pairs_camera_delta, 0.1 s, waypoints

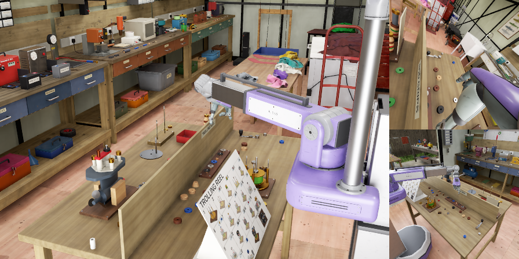R 129 -47 2050, 0 93 36, 87 -18 46, 65, tips 15 -10 122, 16 103 119, 6 37 87, -8 31 78, -18 32 70. Base. Camera 907, 0 -93 -36

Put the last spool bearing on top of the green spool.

position x=-1 y=+0 z=+0 rotation rx=+0.1 ry=-0.4 rz=-0.2 grip=-1 thumb thumb_x=+0 thumb_y=+1 thumb_z=+0 index index_x=+0 index_y=+0 index_z=+0 middle middle_x=+0 middle_y=+0 middle_z=+0 ring ring_x=+0 ring_y=+0 ring_z=+0 little little_x=+0 little_y=+0 little_z=+0 | base forward=+8 left=-1 turn_left=+0.0
